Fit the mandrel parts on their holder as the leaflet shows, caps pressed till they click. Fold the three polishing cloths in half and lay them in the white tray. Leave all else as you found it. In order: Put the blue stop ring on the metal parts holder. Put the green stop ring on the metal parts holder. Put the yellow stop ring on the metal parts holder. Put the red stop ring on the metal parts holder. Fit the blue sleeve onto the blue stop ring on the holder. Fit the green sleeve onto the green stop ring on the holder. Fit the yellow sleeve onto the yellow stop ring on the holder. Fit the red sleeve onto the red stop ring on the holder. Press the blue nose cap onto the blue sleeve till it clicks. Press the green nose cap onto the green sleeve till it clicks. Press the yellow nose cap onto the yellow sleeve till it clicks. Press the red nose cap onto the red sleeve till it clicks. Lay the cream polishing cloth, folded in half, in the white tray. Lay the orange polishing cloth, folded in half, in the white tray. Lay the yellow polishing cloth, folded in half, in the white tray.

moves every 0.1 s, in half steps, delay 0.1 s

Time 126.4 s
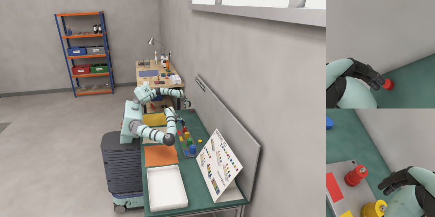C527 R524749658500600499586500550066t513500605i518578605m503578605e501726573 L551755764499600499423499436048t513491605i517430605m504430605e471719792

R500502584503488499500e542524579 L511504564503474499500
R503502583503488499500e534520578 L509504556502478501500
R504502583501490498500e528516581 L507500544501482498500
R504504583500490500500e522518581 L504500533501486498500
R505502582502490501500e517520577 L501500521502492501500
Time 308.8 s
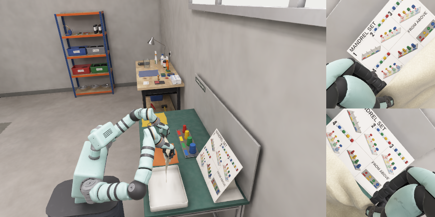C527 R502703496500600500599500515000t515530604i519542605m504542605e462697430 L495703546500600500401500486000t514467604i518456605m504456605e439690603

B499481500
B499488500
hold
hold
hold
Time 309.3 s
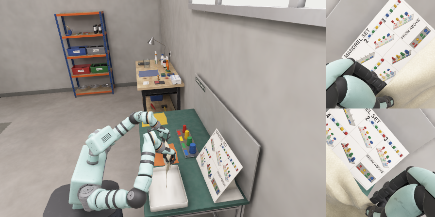C527 R503703486500600500599500515000t515530604i519542605m504542605e463697421 L496703537500600500401500487000t514467604i518456605m504456605e439690594

hold
hold
hold
hold
hold
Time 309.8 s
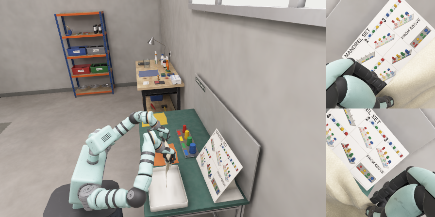C527 R503703487500600500599500515000t515530604i519542605m504542605e463697421 L496703537500600500401500487000t514467604i518456605m504456605e439690594

hold
hold
hold
hold
hold
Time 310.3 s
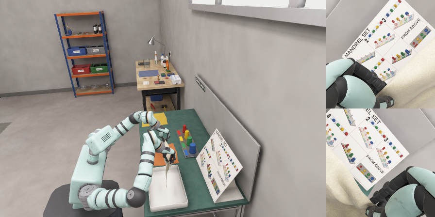C527 R503703487500600500599500515000t515530604i519542605m504542605e463697421 L495703538500600500401500487000t514467604i518456605m504456605e439690594

hold
hold
hold
hold
hold
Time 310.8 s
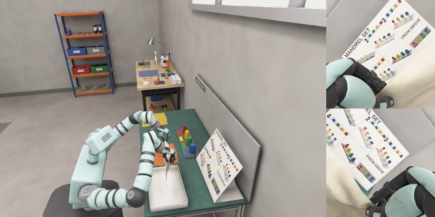C527 R503703487500600500599500515000t515530604i519542605m504542605e463697421 L495703538500600500401500487000t514467604i518456605m504456605e439690594

hold
R501500498 L500502500
R507506498 L504506499
R511510497 L511512497
R516514497 L516516497
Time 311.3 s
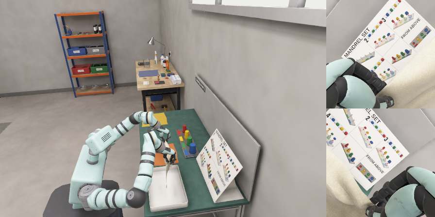C527 R503704487501600500599500515000t515530604i519542605m504542605e463698421 L496704538500600500401500487000t514467604i518456605m504456605e440691594

R521516494 L518520497
R523518495500502500500 L518522497
R523520495 L520524496
R523520495 L520524496
R523520493 L520524496
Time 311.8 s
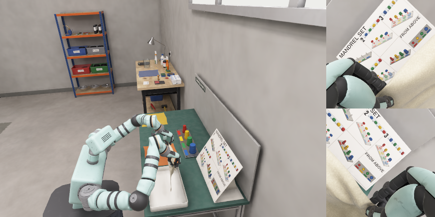C527 R510709485500600500599500514000t515530604i519542605m504542605e465703421 L502710537500600500401500486000t514467604i518456605m504456605e443695593

R523520495 L520524496
R523522495 L520524498
R523522495 L518524497
R521522494500502500500 L516524497
R516524495 L516526497
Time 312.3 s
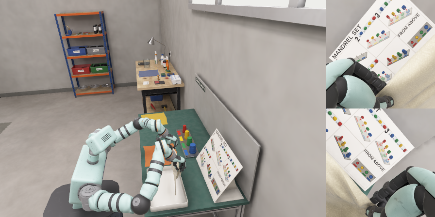C527 R517716483500600500599500514000t515530604i519542605m504542605e467709421 L508718535500600500401500487000t514467604i518456605m504456605e446701591

R511528497 L513528498
R507530498e508534502 L508530501
R500530500 L502530501
R494532500 L496532501
R485528499 L488528498
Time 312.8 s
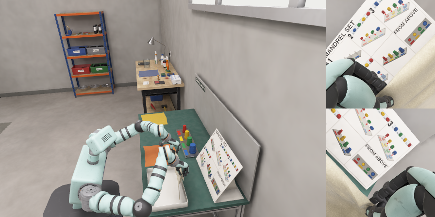C527 R520725482500600500599500513000t515530604i519542605m504542605e468716420 L512727535500600500401500487000t514467604i518456605m504456605e448706591

R480524498 L480526498
R476524496 L476524496
R473522498 L473524498
R472522497 L473524498
R473522498 L473522498
